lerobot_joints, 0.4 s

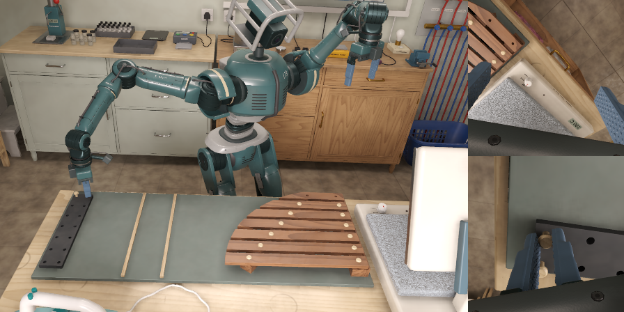R joints 71 133 -105 84 108 -64 48, 1 -700 46, 0 0 -100, 97 -23 0, 15. L joints 152 19 -122 75 -35 102 -135, 414 117 451, 1 0 -100, 0 100 0, 110. Torso joints 408. Base. Camera 1175 -984 952, -66 52 -55, 59 81 5
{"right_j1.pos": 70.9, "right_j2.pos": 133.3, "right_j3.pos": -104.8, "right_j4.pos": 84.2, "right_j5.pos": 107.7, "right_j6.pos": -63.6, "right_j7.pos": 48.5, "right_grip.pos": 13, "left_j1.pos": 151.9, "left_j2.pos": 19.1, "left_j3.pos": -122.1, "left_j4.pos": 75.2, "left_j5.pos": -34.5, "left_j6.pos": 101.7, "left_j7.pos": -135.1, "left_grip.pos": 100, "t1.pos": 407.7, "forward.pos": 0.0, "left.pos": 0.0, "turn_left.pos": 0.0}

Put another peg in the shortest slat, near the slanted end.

{"right_j1.pos": 70.3, "right_j2.pos": 134.9, "right_j3.pos": -101.1, "right_j4.pos": 84.9, "right_j5.pos": 107.4, "right_j6.pos": -67.1, "right_j7.pos": 48.5, "right_grip.pos": 0, "left_j1.pos": 151.9, "left_j2.pos": 19.0, "left_j3.pos": -122.1, "left_j4.pos": 75.2, "left_j5.pos": -34.5, "left_j6.pos": 101.7, "left_j7.pos": -135.1, "left_grip.pos": 100, "t1.pos": 407.8, "forward.pos": 0.2, "left.pos": 0.1, "turn_left.pos": 0.0}
